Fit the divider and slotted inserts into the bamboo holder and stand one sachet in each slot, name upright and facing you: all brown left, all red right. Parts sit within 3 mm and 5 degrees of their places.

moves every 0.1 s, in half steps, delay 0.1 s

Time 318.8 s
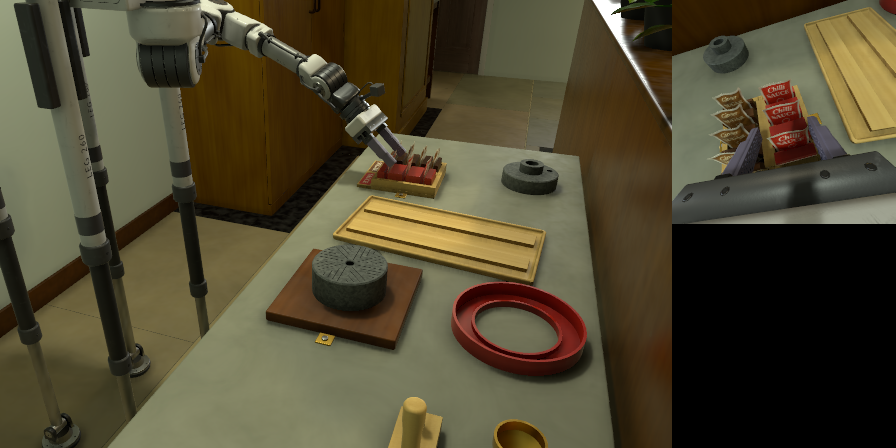C528 R539618545567567469459498409064e428552612

R500478500e500474498
R500452500e497452495
R500426500e494426490
R500414500e489412485
R500406498
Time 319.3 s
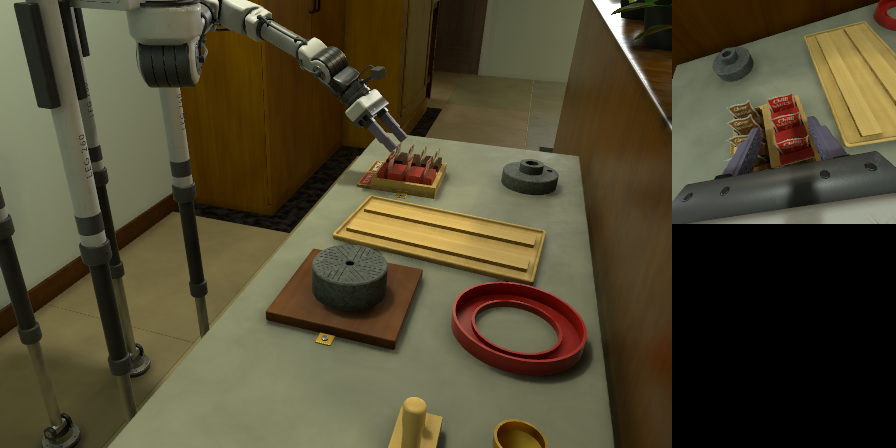C528 R539604545567567469459499409064e426538610

R502412499e482456489
R502430499e482486498
R502452500e486488499
R502474500
hold
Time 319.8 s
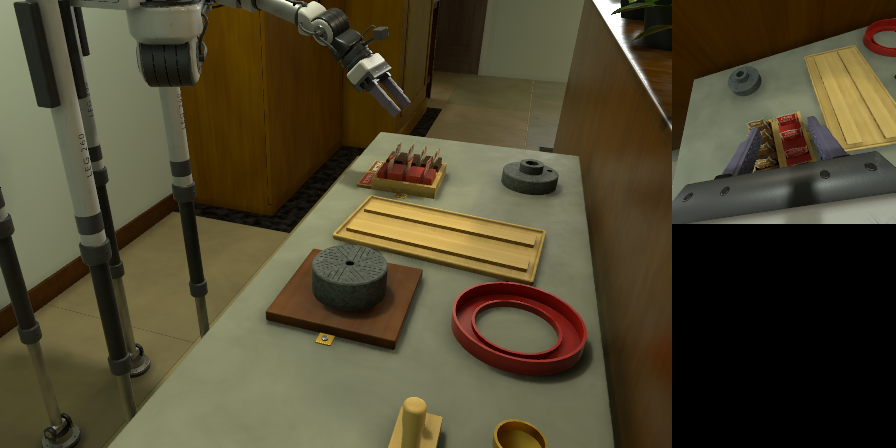C528 R539588545567567469459499409064e423530608

hold
hold
hold
hold
hold
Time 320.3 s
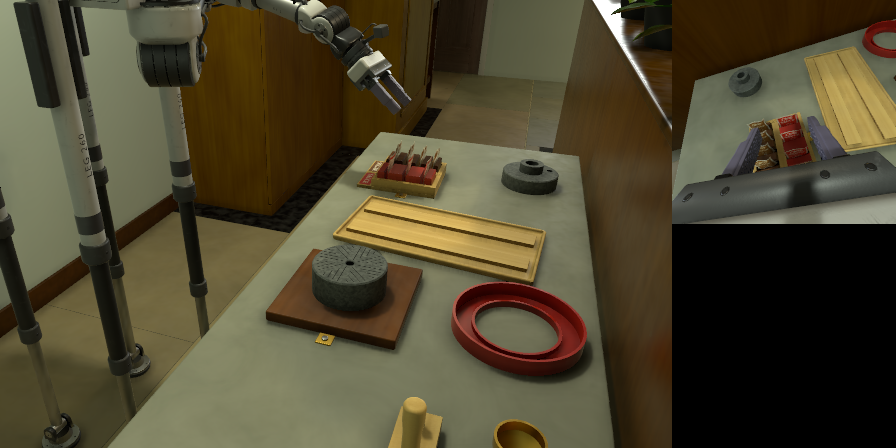C528 R539588545567567469459499409064e423530608

hold
hold
hold
